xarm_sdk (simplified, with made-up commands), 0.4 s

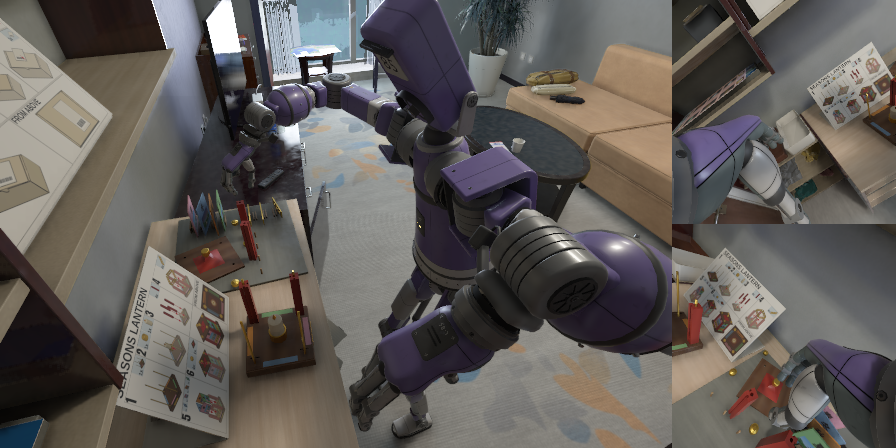R 509 -293 285, 0 1 -100, 93 36 0, 38, tips 15 20 124, 24 74 126, 7 73 125, -10 40 66. L 300 500 463, 0 0 -100, -100 0 0, 96, tips 15 12 123, 21 -106 124, 4 -106 125, -13 -107 122. Base. Camera 414 689 893, -15 -76 -63, -97 23 -4
right.set_servo_cartesian([508.9, -293.3, 284.9, 179.8, -0.4, 111.3])
right.set_gripper_position(341)
right.move_thumb(15.1, 19.8, 124.1)
right.move_index(23.8, 73.6, 125.6)
right.move_middle(6.5, 72.9, 125.0)
right.move_ring(-10.0, 40.4, 65.6)
left.set_servo_cartesian([300.5, 499.9, 462.6, -179.9, 0.1, -90.1])
left.set_gripper_position(850)
left.move_thumb(15.0, 12.0, 123.1)
left.move_index(21.1, -105.7, 124.2)
left.move_middle(4.0, -106.2, 125.3)
left.move_ring(-12.5, -106.9, 121.5)
base.move(0.0, 0.0, 0.0)

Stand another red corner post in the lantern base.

right.set_servo_cartesian([534.5, -372.6, 252.2, 179.9, -0.2, 94.7])
right.move_thumb(15.0, 19.6, 123.8)
right.move_index(23.7, 73.8, 125.3)
right.move_middle(6.0, 72.6, 124.8)
right.move_ring(-10.0, 40.4, 65.7)
left.set_servo_cartesian([300.3, 500.0, 462.6, -179.9, 0.1, -90.1])
